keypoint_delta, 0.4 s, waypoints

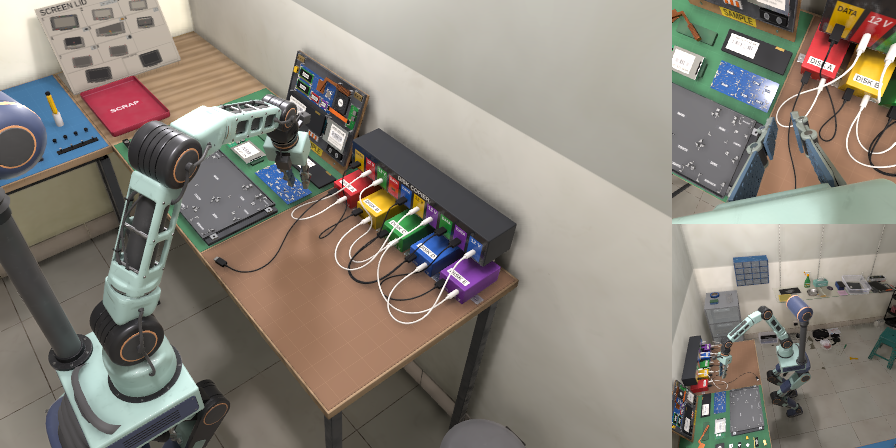R -110 947 1160, 9 94 33, 97 0 -26, 27. Base. Camera 1082, -1 69 72, 100 1 0

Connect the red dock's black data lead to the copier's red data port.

R434524427460499479461500521 B500500500
